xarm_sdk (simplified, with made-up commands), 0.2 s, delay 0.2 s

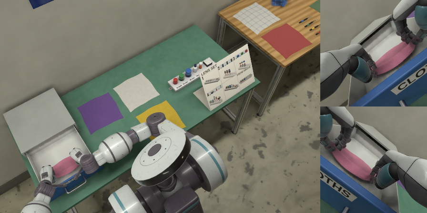R 631 273 61, 21 0 -98, 97 15 21, 0, tips 23 50 151, 30 70 153, 6 69 153. L 633 455 60, 21 1 -98, -96 17 -21, 0, tips 23 -50 151, 29 -70 153, 6 -70 153. Base. Camera -260 201 1742, 46 -27 -85, -57 -82 -5
right.set_servo_cartesian([631.0, 272.6, 60.6, 168.2, 1.8, 98.6])
right.set_gripper_position(0)
right.move_thumb(22.7, 50.4, 151.1)
right.move_index(29.5, 69.8, 153.2)
right.move_middle(5.7, 68.8, 152.8)
left.set_servo_cartesian([633.2, 455.0, 60.3, -167.9, 2.4, -99.4])
left.set_gripper_position(0)
left.move_thumb(22.8, -50.0, 151.0)
left.move_index(29.4, -69.9, 153.4)
left.move_middle(5.6, -69.5, 153.2)
base.move(0.0, 0.0, 0.0)

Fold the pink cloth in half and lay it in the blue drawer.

right.set_gripper_position(336)
right.move_thumb(21.6, 23.8, 153.3)
right.move_index(29.4, 91.8, 154.9)
right.move_middle(5.7, 91.0, 155.0)
left.set_servo_cartesian([633.2, 454.9, 60.4, -167.9, 2.3, -99.4])
left.set_gripper_position(336)
left.move_thumb(21.7, -24.0, 153.5)
left.move_index(29.7, -91.7, 155.0)
left.move_middle(5.6, -90.4, 154.4)
base.move(0.0, -0.2, 0.0)
